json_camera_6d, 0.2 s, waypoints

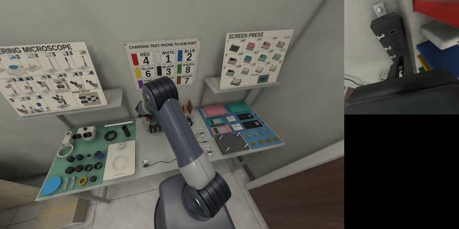R -91 60 862, 37 44 82, -21 -82 53, 15. Base. Head -12 48. Camera 762, 0 -67 -74
{"arm": {"position": [-0.091, 0.060, 0.862], "rotation": [-0.905, 0.370, 0.211, -0.212, -0.820, 0.531], "gripper": 0.015}, "base": [0.000, 0.000, 0.000], "head": [-0.210, 0.839]}

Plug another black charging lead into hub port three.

{"arm": {"position": [-0.090, 0.060, 0.862], "rotation": [-0.905, 0.371, 0.210, -0.212, -0.819, 0.533], "gripper": 0.000}, "base": [0.000, 0.000, 0.000], "head": [-0.211, 0.839]}
